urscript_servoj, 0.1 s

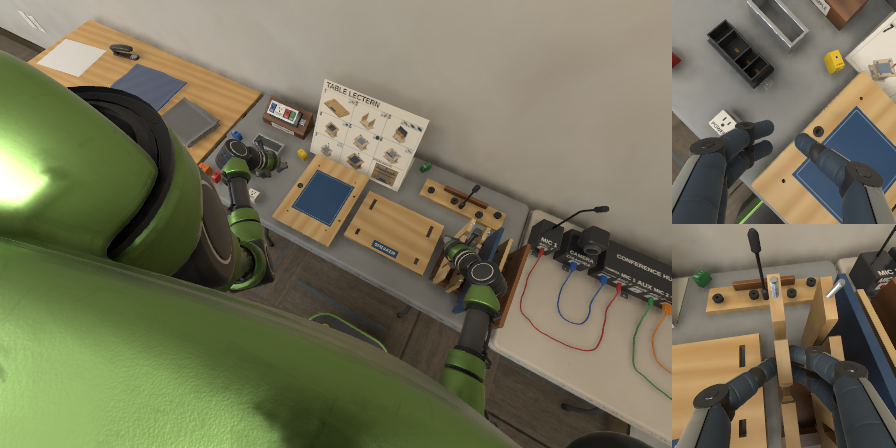R joints -2 -7 91 46 -50 59, 561 -156 903, 67 -8 -74, -7 -100 5, 5, tips 0 -12 144, 12 11 146, -12 11 146. L joints 46 7 81 46 -77 71, 490 522 904, 30 20 -93, 66 -75 5, 21, tips 0 20 145, 12 -18 147, -12 -18 147. Torso joints 782. Base. Camera 86 31 1765, 36 20 -91, 50 -87 0
servoj([-0.0368, -0.1272, 1.5869, 0.8094, -0.8762, 1.0381]) # right
rq_move(244) # right
set_thumb([0.000, -0.012, 0.144]) # right
set_index([0.012, 0.011, 0.146]) # right
set_middle([-0.012, 0.011, 0.146]) # right
servoj([0.8112, 0.1286, 1.4138, 0.8068, -1.3403, 1.2393]) # left
rq_move(213) # left
set_thumb([0.000, 0.020, 0.145]) # left
set_index([0.012, -0.018, 0.147]) # left
set_middle([-0.012, -0.018, 0.147]) # left
set_torso([0.782])
set_base([0.000, 0.000, 0.0000])

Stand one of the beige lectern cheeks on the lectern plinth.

servoj([-0.0761, -0.1396, 1.7051, 0.7324, -0.9247, 1.1674]) # right
rq_move(255) # right
set_thumb([0.000, 0.020, 0.123]) # right
set_index([0.012, -0.016, 0.131]) # right
set_middle([-0.012, -0.017, 0.130]) # right
servoj([0.8118, 0.1285, 1.4131, 0.8072, -1.3402, 1.2384]) # left
rq_move(212) # left
set_index([0.012, -0.019, 0.146]) # left
set_middle([-0.012, -0.019, 0.146]) # left
set_base([0.000, 0.000, -0.0002])
